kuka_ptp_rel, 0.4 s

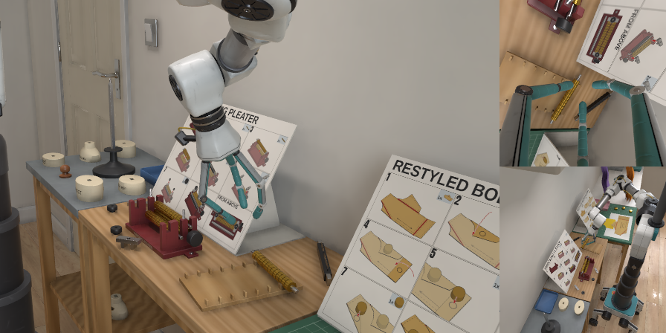R joints 90 50 -116 123 -129 59 -96, 458 -140 115, 39 10 -91, 92 1 39, 41, tips 0 -27 200, 23 13 199, -23 13 199. Torso joints 451. Camera 3 -1041 500, 44 85 -28, 89 -45 3

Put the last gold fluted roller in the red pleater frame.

PTP_REL {A1 -0.20, A2 -1.71, A3 -2.00, A4 -18.66, A5 24.76, A6 0.89, A7 -24.49}
